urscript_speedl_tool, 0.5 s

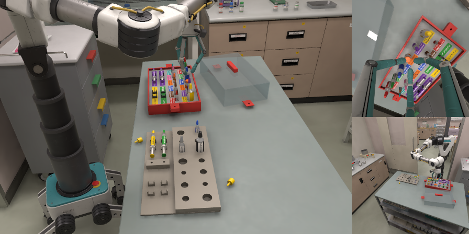R 24 517 1064, -4 100 0, -99 -4 -12, 24, tips 0 -19 199, 14 8 200, -17 10 199. Base. Camera 629, -2 57 82, 100 4 0

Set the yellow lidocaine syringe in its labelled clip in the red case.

speedl(in_tool([0.187, 0.112, -0.009, 0.03, 0.00, 0.07]), a=5)
rq_move(213)
set_thumb([0.000, -0.003, 0.002])
set_index([0.000, 0.000, 0.000])
set_middle([-0.002, 0.002, 0.002])
set_base([0.000, 0.000, 0.000])
